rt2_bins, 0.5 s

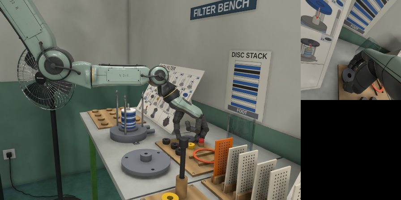R 699 185 19, 0 0 -100, 100 0 0, 51, tips 19 19 149, 30 88 150, 8 90 150, -14 49 78. Base. Camera 657 -651 353, -13 97 -23, 99 13 1

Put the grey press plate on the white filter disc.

0 119 129 175 128 128 128 181 128 133 127 128 124 128 128 125 127 128 128 125 128 128 128
